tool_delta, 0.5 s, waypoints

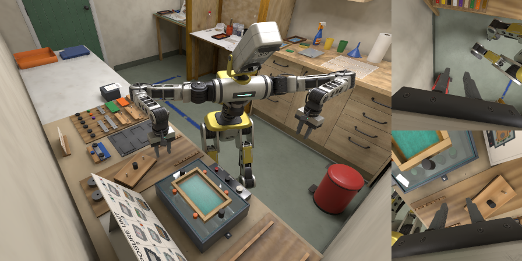R -140 730 724, 0 100 0, -89 0 -46, 44. L 517 686 812, 0 100 0, -53 0 85, 32. Base. Camera 888, 1 64 77, 100 -1 0

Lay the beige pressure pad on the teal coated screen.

R425607519500500435500 L500500500
